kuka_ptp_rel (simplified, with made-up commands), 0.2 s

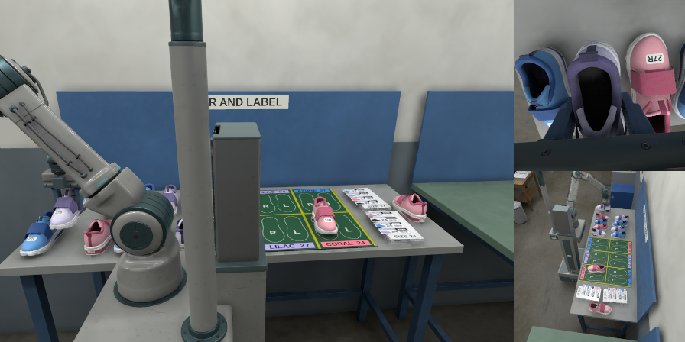R joints 1 38 -60 111 41 55 10, 385 -330 122, 1 0 -100, -100 2 -1, 51. Torso joints 486. Base. Camera -140 647 585, -7 -94 -34, -100 7 1

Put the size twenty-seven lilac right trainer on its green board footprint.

PTP_REL {A1 -0.99, A2 -0.95, A3 -1.56, A4 -0.56, A5 -1.13, A6 1.52, A7 0.68}
GRIP(37.8)
